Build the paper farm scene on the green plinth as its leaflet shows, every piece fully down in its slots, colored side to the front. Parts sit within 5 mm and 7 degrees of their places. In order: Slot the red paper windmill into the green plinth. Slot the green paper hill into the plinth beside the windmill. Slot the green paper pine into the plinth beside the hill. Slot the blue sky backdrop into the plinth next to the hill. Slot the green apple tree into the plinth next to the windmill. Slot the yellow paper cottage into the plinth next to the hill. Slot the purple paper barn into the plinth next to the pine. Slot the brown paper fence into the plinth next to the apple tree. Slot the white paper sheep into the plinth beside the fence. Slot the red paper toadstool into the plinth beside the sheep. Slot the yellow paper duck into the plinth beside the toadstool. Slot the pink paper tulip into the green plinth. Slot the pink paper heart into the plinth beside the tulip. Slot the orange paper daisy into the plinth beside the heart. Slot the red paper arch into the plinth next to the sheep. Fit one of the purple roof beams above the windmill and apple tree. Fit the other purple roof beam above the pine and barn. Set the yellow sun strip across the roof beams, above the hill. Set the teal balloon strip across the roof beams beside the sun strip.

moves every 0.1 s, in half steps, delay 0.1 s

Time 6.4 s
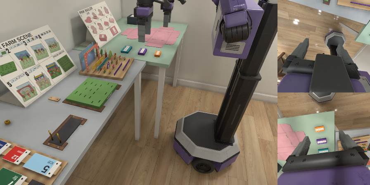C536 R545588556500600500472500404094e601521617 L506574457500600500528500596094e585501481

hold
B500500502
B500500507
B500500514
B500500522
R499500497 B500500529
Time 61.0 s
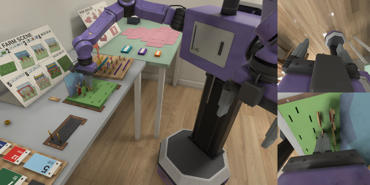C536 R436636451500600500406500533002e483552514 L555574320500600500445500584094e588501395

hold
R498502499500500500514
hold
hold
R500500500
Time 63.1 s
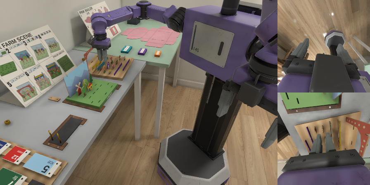C536 R449625503500600499403500524016e513576561 L555574320500600500445500584094e588501395

R516526554
R508518528
hold
hold
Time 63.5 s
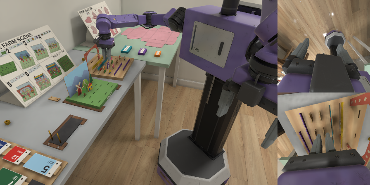C536 R451628512500600499403500523016e518582563 L555574320500600500445500584094e588501395

hold
hold
R500526500502498501500
R500548500
R500554500
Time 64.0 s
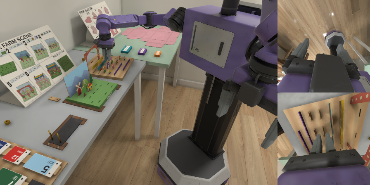C536 R451629512500600500403500523016e518582563 L555574320500600500445500584094e588501395

R500540500
R500520500
R501508498500500500484
hold
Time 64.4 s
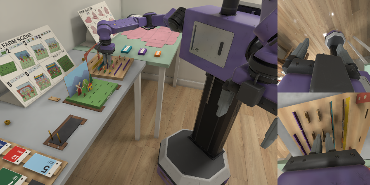C536 R451637513500600500403500523014e518583563 L555574320500600500445500584094e588501395

hold
R500500500
R500498500
R500482500
R500460500
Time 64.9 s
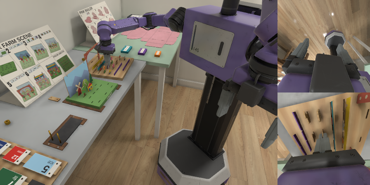C536 R451637512500600500403500523002e518583563 L555574320500600500445500584094e588501395

R499426495500502500500
R495402481
R488404443500504500500
R479424403500506500500
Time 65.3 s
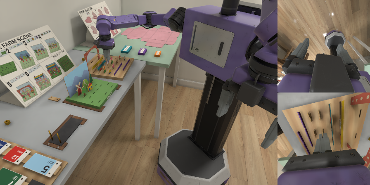C536 R451627512500600500403500524002e517581563 L555574320500600500445500584094e588501395

R470462372500508500500e410354436
R466498355500510500500e408350412
R466526348498512499500
R468542345497510501500
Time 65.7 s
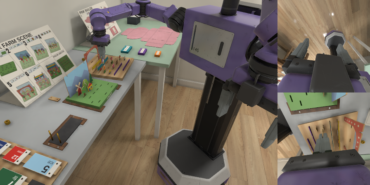C536 R446619491500600502404500528002e500554549 L555574320500600500445500584094e588501395

R469548355495508501500
R473550371495506501500
R482550410
R492546448
